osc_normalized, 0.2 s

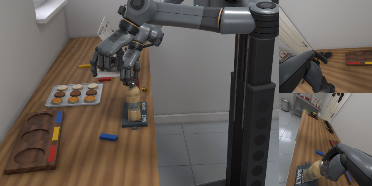R 459 16 1036, -1 0 -100, 78 63 0, 16, tips 16 30 123, 25 65 125, 6 61 123, -13 41 57. L 600 337 1222, 7 -19 -98, -91 -42 1, 46, tips 17 -4 124, 27 -88 125, 6 -44 75, -13 -40 66. Base. Camera 751 1391 1610, -21 -89 -41, -97 25 -6

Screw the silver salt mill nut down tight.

[-0.001, 0.002, 0.006, 0.000, -0.002, -0.637, 0.98, 0.000, 0.000, 0.000, 0.000, 0.007, 0.000, 0.000, 0.000, 0.000, 0.000, 0.000, 0.000, 0.000, 0.000, 0.000, 0.000, 0.000, 0.000, 0.05, 0.000, 0.000, 0.000, 0.000, 0.000, 0.000, 0.000, 0.000, 0.000, 0.000, 0.000, 0.000, 0.000, 0.000, 0.000]
